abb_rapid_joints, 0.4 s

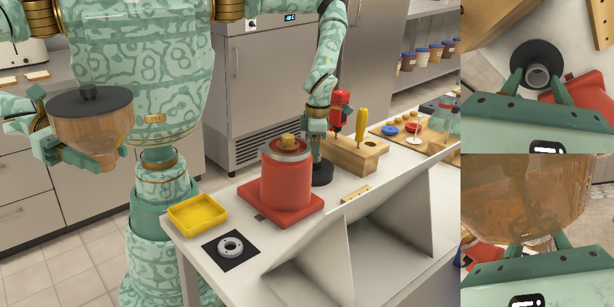R joints 88 56 -111 120 132 28 112, 517 -104 1080, 69 70 -18, 71 -70 0, 52. L joints 90 91 -128 121 81 -63 -59, 265 433 857, 1 0 -100, 91 -42 1, 58. Torso joints 384. Base. Camera 1086 -38 1374, -85 22 -49, 27 96 -3
T_ROB_R: MoveAbsJ [88.1,55.9,-111.3,119.6,132.5,28.0,111.7], vmax, fine, tool0;
T_ROB_R: g_MoveTo 51.6;
T_ROB_L: MoveAbsJ [90.3,90.6,-128.2,120.9,81.5,-62.9,-58.9], vmax, fine, tool0;
T_ROB_L: g_MoveTo 58.3;
Set_torso [383.6];
Set_base [0.0,0.0,0.0];

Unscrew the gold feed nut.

T_ROB_R: g_MoveTo 41.4;
T_ROB_L: MoveAbsJ [94.0,100.7,-114.5,130.2,96.4,-82.9,-96.2], vmax, fine, tool0;
